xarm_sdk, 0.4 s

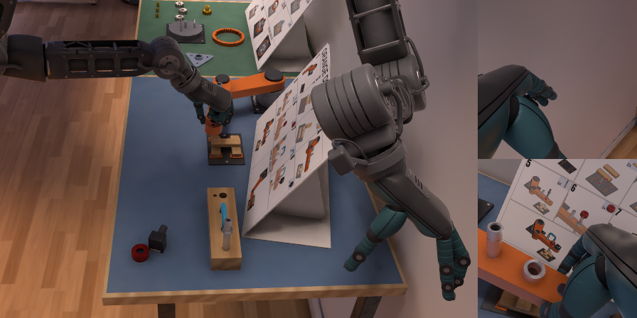R -56 57 870, -18 3 -98, 16 99 0, 21, tips 16 21 124, 15 71 125, 7 45 63, -10 43 56. L 585 239 1115, 26 -9 -96, -37 -93 -1, 96, tips 15 12 123, 21 -106 124, 4 -106 125, -13 -107 122. Camera 957 -28 1628, -75 11 -65, 9 99 7
right.set_servo_cartesian([-56.5, 56.8, 870.2, -179.8, -10.4, 170.9])
right.set_gripper_position(189)
right.move_thumb(15.6, 21.5, 124.5)
right.move_index(14.5, 70.9, 125.0)
right.move_middle(6.8, 44.6, 63.1)
right.move_ring(-9.9, 42.9, 55.5)
left.set_servo_cartesian([585.1, 238.9, 1115.3, -179.4, -16.1, -21.9])
left.set_gripper_position(850)
left.move_thumb(15.0, 12.0, 123.1)
left.move_index(21.1, -105.6, 124.2)
left.move_middle(4.0, -106.2, 125.3)
left.move_ring(-12.6, -106.9, 121.5)

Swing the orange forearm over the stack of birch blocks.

right.set_servo_cartesian([-47.3, 86.7, 872.3, -179.9, -10.2, 179.0])
right.set_gripper_position(55)
right.move_thumb(17.3, 48.7, 116.4)
right.move_index(18.2, 46.5, 117.2)
right.move_middle(6.8, 44.7, 63.1)
right.move_ring(-9.9, 42.9, 55.4)
left.set_servo_cartesian([585.6, 240.2, 1115.8, -179.3, -16.1, -21.9])
